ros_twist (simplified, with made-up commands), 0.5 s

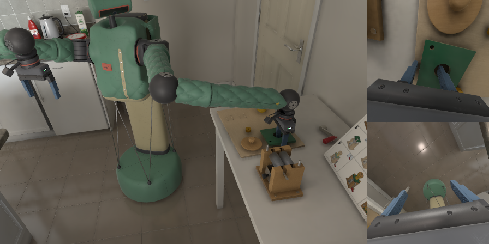R 684 1 361, 0 0 -100, 0 -100 0, 110. L 414 914 36, 0 0 -100, -94 -35 0, 50. Base. Camera 1396 777 824, -77 -25 -58, -25 97 -8

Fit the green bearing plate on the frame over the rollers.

right_twist: {linear: {x: 0.000, y: 0.000, z: 0.000}, angular: {x: 0.00, y: 0.00, z: 0.00}}
right_gripper: {position: 0.110}
left_twist: {linear: {x: 0.002, y: 0.000, z: 0.012}, angular: {x: 0.00, y: 0.00, z: 0.00}}
left_gripper: {position: 0.020}
cmd_vel: {linear: {x: 0.000, y: 0.000}, angular: {z: 0.000}}
